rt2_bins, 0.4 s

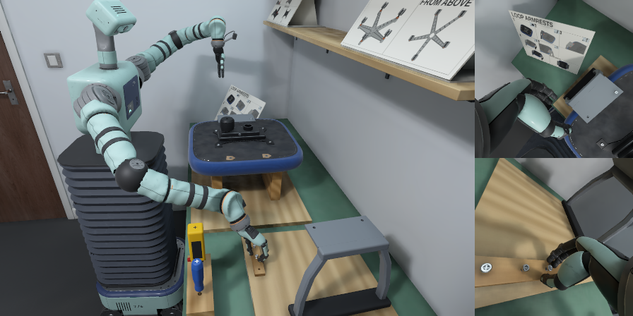R 552 -479 41, 0 0 -100, 82 -58 0, 21, tips 12 22 104, 20 56 105, 5 55 105. L 440 268 452, 6 -68 -73, 7 -73 68, 52, tips 12 -7 104, 18 -72 105, 3 -71 105. Base. Camera 472 -1149 767, 3 88 -48, 100 -3 0

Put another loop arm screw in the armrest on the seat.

0 128 128 130 128 128 128 229 128 132 128 128 124 128 128 125 128 128 128 128 128 128 128 92 128 128 128 128 128 128 128 128 128 128 128 128
